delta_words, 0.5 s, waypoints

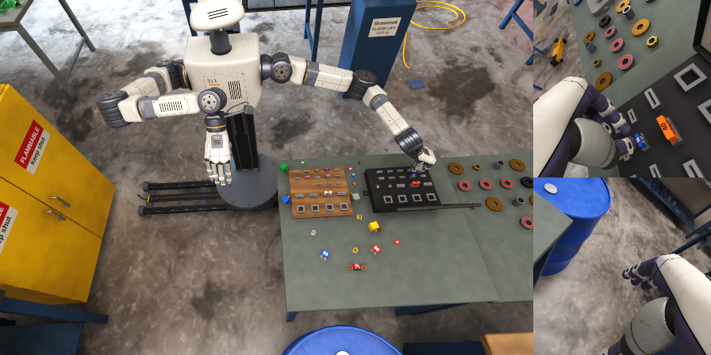R -159 799 509, 0 100 0, 5 0 -100, 96, tips 15 -12 123, 21 106 124, 4 106 125, -13 107 122, -28 104 102. L 577 1039 625, 1 100 0, -100 1 -4, 0, tips 15 -38 124, 16 -56 126, 6 -43 74, -10 -40 66, -21 -39 59. Base. Camera 2019, -3 86 50, 100 4 0

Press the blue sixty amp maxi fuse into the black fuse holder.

R right 0 L left 174 up 7 near 62 tipnear 12 cw 13 tipleft 7 open 10t500508500i499491500m500501499r500500500l500500500 B500500500
